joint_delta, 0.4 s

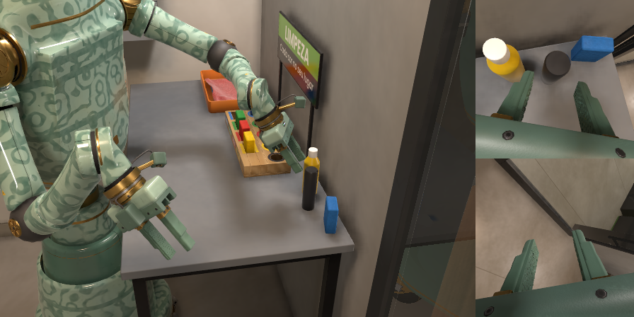R joints 24 12 11 123 150 127 43, 511 -333 214, 64 0 -77, 77 -1 64, 41. L joints 65 25 -72 89 58 -93 -85, 610 130 137, 58 6 -81, 11 -99 1, 48. Torso joints 348. Base. Camera 824 -864 763, -30 80 -52, 94 35 0

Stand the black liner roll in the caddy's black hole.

L494472489417463566458500 B500500500
